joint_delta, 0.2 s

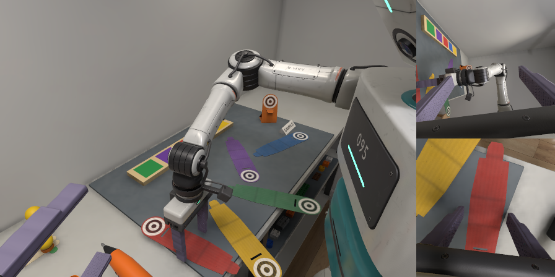R joints 93 20 -111 97 -90 70 -85, 429 -57 833, 0 0 -100, 30 95 0, 84. L joints 68 60 -70 82 -10 70 -2, 500 161 1118, 1 -100 1, 0 1 100, 128. Torso joints 362. Base. Camera 289 351 1412, 20 -82 -53, -97 -23 -1

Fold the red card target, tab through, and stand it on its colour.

R487500492501479484507500 B500500500
